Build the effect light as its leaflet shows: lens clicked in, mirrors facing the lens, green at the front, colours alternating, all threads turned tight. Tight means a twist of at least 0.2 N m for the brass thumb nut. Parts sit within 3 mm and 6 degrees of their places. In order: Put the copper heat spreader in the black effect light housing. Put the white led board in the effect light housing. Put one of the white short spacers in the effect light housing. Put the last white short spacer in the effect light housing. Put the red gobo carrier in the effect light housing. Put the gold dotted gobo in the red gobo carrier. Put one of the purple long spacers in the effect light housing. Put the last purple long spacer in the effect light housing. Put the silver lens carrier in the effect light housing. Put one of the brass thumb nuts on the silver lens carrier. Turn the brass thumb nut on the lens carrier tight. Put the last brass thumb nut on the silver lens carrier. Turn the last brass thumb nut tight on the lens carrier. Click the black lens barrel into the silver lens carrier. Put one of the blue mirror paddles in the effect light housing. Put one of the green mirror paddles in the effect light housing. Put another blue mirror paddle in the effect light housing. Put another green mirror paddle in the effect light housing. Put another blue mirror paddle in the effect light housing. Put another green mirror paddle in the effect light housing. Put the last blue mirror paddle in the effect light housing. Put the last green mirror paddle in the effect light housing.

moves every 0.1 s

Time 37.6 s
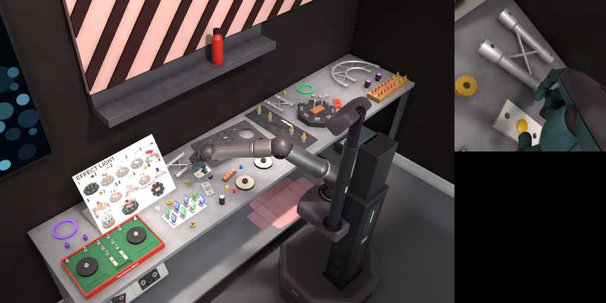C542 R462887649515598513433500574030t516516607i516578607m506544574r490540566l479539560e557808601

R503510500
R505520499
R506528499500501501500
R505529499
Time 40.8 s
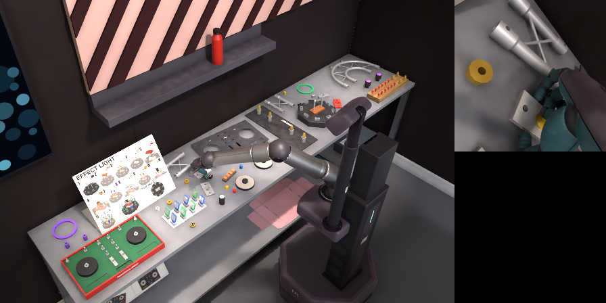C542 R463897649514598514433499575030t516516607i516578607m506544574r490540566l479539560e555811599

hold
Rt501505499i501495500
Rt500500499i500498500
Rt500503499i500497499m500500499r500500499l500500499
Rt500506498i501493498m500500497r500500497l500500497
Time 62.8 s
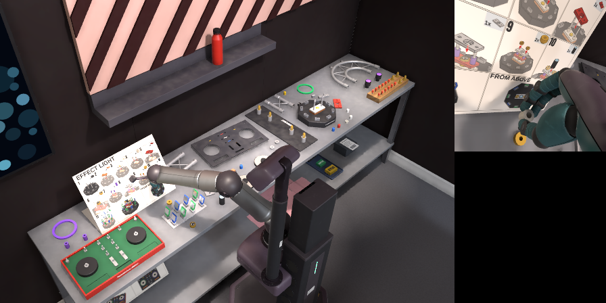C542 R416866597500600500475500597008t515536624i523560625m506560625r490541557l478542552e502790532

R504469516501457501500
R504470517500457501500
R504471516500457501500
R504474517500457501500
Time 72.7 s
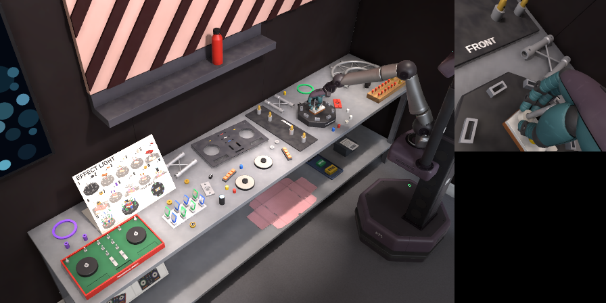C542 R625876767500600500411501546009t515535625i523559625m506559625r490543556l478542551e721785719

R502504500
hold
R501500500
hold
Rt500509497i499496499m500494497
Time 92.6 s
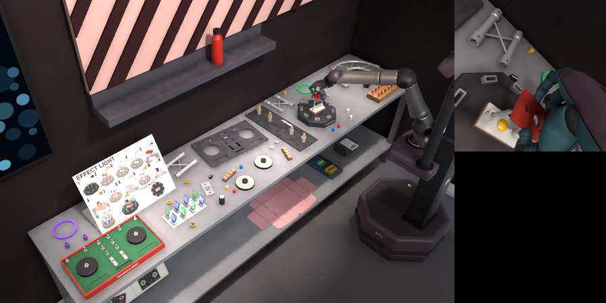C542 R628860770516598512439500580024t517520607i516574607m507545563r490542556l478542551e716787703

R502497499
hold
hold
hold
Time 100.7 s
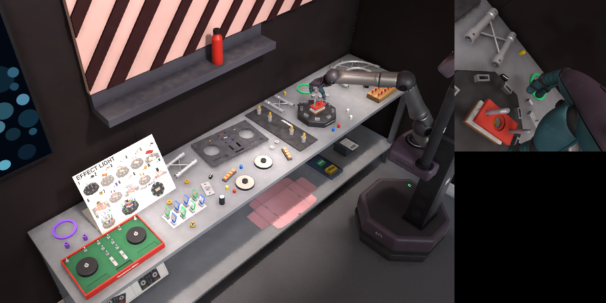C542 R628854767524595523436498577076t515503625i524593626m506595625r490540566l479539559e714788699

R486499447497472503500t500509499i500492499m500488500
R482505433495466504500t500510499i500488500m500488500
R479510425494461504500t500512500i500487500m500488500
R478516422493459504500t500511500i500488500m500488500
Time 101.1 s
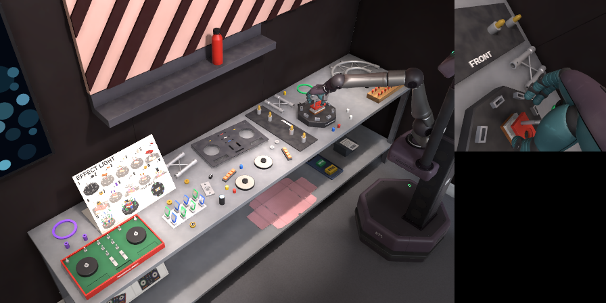C542 R621856747512596524413498549050t515515624i524579625m506580625r490540566l479539559e722783698

R478520421493458503500t500504500i500499500m500498500r500500499
R478524424493460502500t500510499i500496500m500496499r500500497l500500498
R479527429493462502500t500500499i500498500r500501500l500500501
R483530442494469501500t500507499i500493499m500493499r500500499l500500499
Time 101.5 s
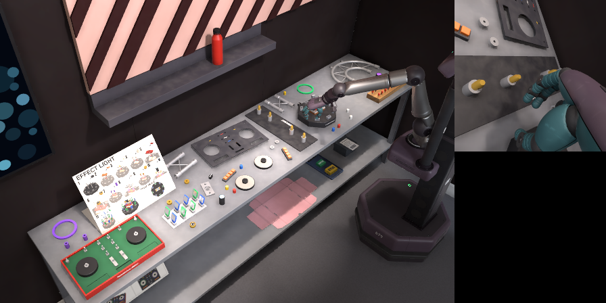C542 R614864723501598520400499508038t515521624i524575625m506575625r490540565l479539559e724782702

R489530458496478501500t500498501i500499500m500501501r500500502l500500501
R494523475497487501500t500506500i500497500m500498500r500500499
R497515488498493501500t500497501i500501501m500501501r500500501
Ri500501500
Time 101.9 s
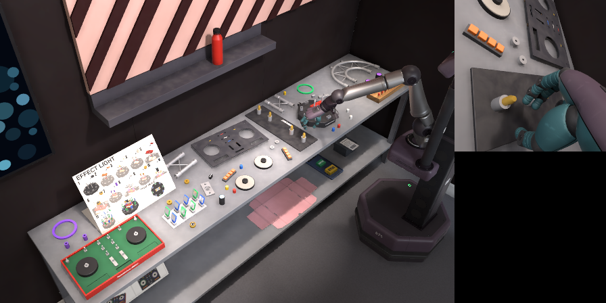C542 R611871715497598517400498493035t515523624i524573626m506574625r490540565l478539559e721784705

hold
hold
hold
hold
B500501500
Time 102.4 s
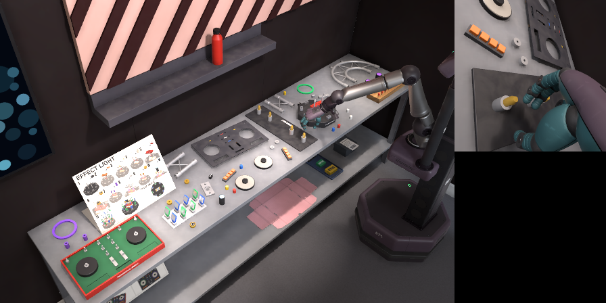C542 R611871715497599517400498492039t515520625i524574625m506574626r490540566l478539559e721784706

B501506500
R501499499 B502514500
B502521500
B503528500
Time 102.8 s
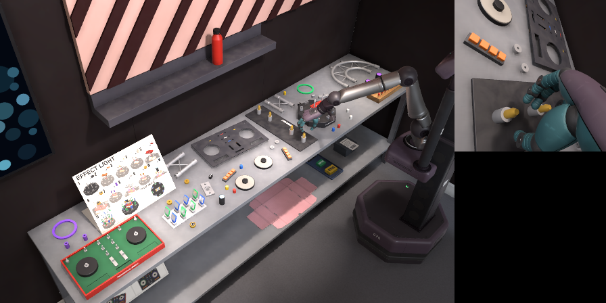C542 R606871711497599517400498492039t515520625i524574625m506574626r490540566l478539559e716784703

B504534500
R501499500 B504540501
B505545501
B506551501
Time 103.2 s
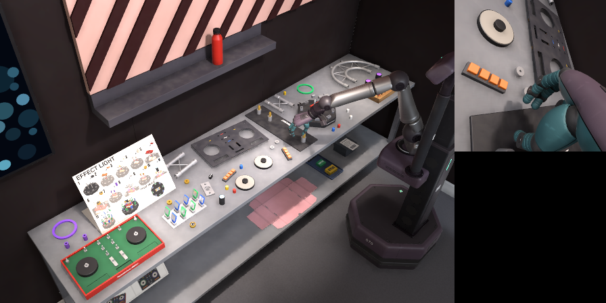C542 R591871700497599517400498492039t515520625i524574625m506574626r490540566l478539559e703784693

B506556500
B506560500
B507564500
B508567501
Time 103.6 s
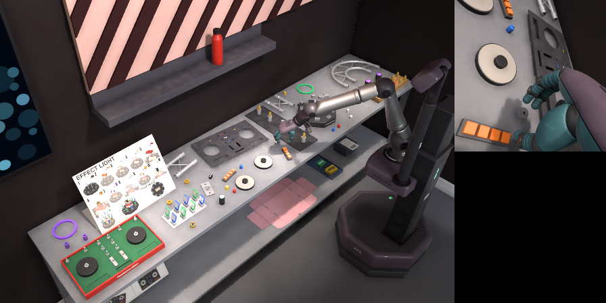C542 R570871684497599517400498492039t515520625i524574625m506574626r490540566l478539559e682784678

B508569501
B508571501
B508573501
B508574501
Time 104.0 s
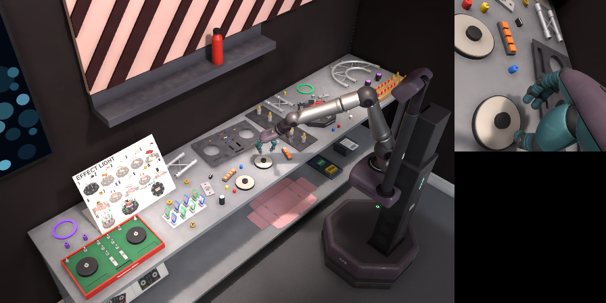C542 R545871666497599517400498491039t515520625i524574625m506574626r490540566l478539559e658784660

B508574500
B508573500
B508571501
B507569501
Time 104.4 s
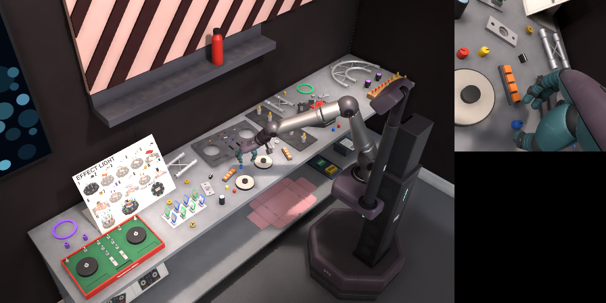C542 R519871647497599517400498491039t515520625i524574625m506574626r490540566l478539559e632784642

B507567501
B507564500
B507559500
B506555500
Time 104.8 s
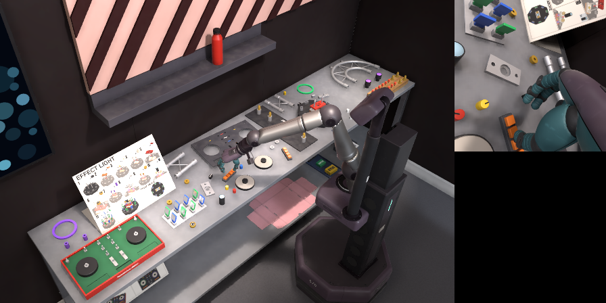C542 R498871631497599517400498491039t515520625i524574625m506574626r490540566l478539559e610784625

B506550501
B505545501
B504539501
B503534500
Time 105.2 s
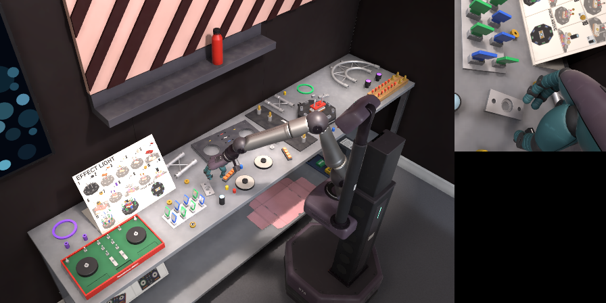C542 R483871620497599517400498491039t515520625i524574625m506574626r490540566l478539559e594784613

B503527500
B503520500
B502513500
B501507500
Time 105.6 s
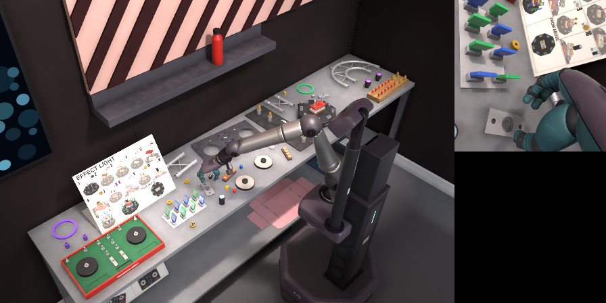C542 R476871615497599517400498491039t515520625i524574625m506574626r490540566l478539559e587784608

hold
hold
R498491492499495500500
R494484481498489500500
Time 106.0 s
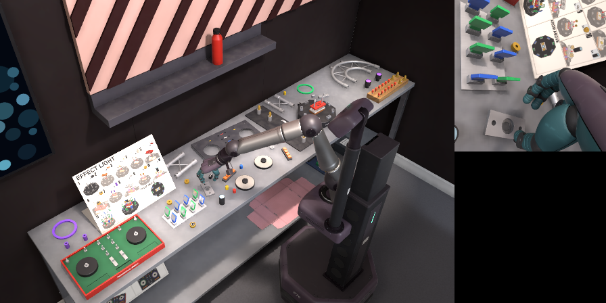C542 R476870614496599516401498489039t515520625i524574625m506574626r490540566l478539559e586784608

R488482463497479499500
R483486447495470499500
R478494435494463497500
R476501429493459497500
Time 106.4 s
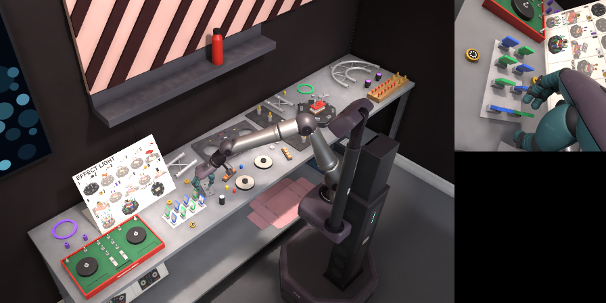C542 R470867598495599510409500459039t515520625i524574625m506574626r490540566l478539559e582786613

R474507426493458496500
R474513426493457496500
R475521429494459496500
R478528436495463496500
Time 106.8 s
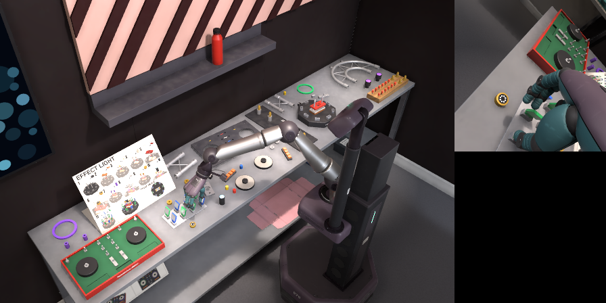C542 R462871574497600502437500423039t515520625i524574625m506574626r490540566l478539559e565800618

R484532452496473497500
R491531470497483498500
R497523486
hold
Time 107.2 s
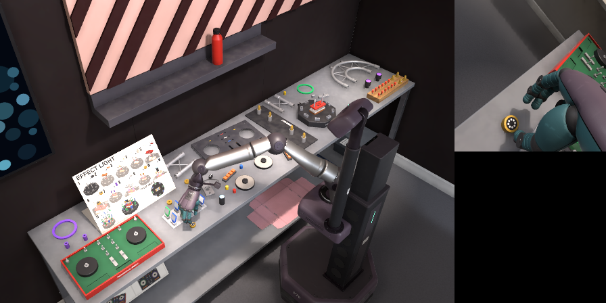C542 R458881565499600499453499412039t515520625i524574625m506574626r490540566l478539559e553814615

R501505498500499500500
hold
hold
R501499500
R501500500
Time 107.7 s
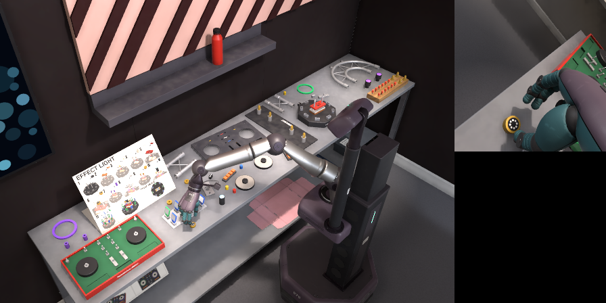C542 R458881564499600499453499412039t515520625i524574625m506574626r490540566l478539559e553815615

R501509501
R501520502
R501528502
R501529502
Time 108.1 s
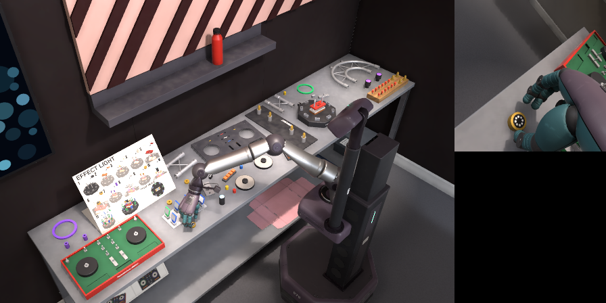C542 R458888565500600499453499412039t515520625i524574625m506574626r490540566l478539559e552817615

R502520501
hold
R502504500
hold
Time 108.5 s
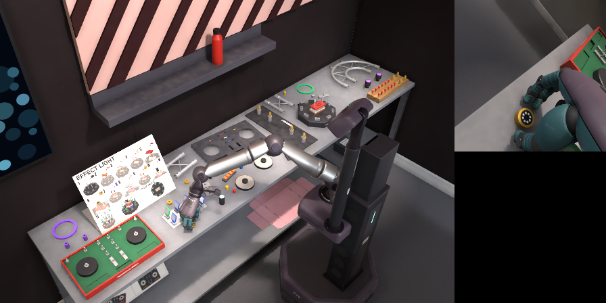C542 R458892565500600499453499412039t515520625i524574625m506574626r490540566l478539559e551818616

hold
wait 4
R500499499
hold
hold
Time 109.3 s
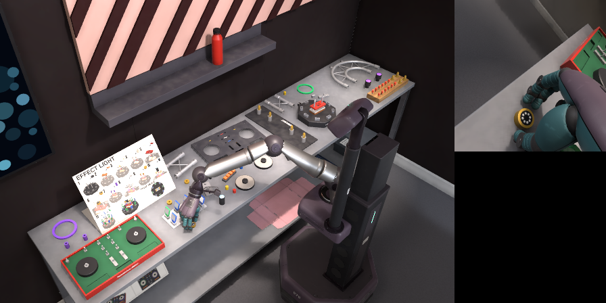C542 R458892565499600499453499412039t515520625i524574625m506574626r490540566l478539559e551819616

hold
hold
Rt500513500i500489500m500487500
hold
Ri500488500m500488499
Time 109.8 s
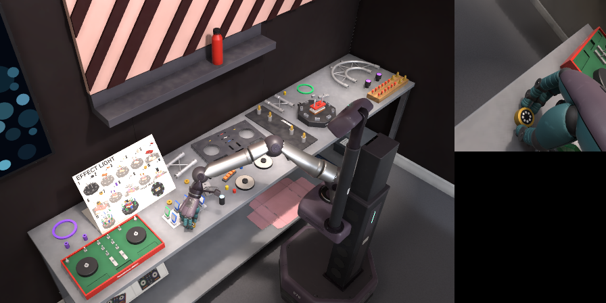C542 R458892565499600499453499412022t515528625i524566626m506565627r490540566l478539559e551819616

Rt500501499i500499500m500498499
Rt500506498i499499499m500497498
Rt501512496i499498498m500495497r500500497l501500498
Rt501514496i499496498m500493497
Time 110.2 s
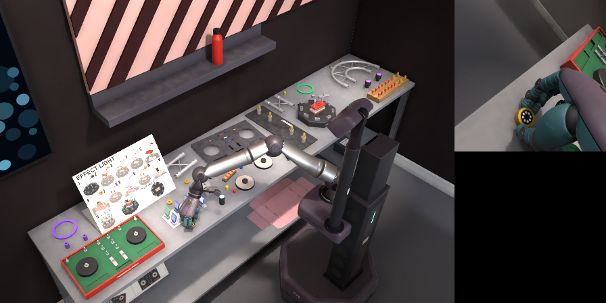C542 R458892565499600499453499412021t515529624i524566625m506565626r490540564l479539558e551819616

R501496500i499495499r500500497l501501497
R501486500r500500497
R503473502r500500497l501500498
R511458511500502500500r500500497l500500498
